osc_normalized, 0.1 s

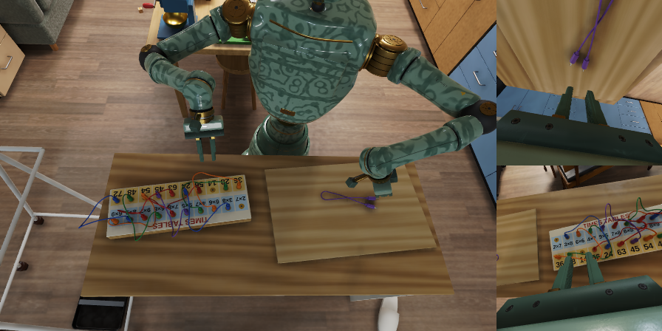R 506 -179 1083, 50 25 -83, 46 -89 1, 25. L 377 382 995, -13 47 -87, -96 -29 0, 25. Base. Camera 877 44 1849, -45 -11 -89, -32 95 4

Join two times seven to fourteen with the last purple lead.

[0.000, 0.000, 0.000, 0.000, 0.000, 0.000, 0.55, 0.001, 0.003, -0.065, 0.004, 0.003, 0.003, 0.55, 0.000, 0.000, 0.000]
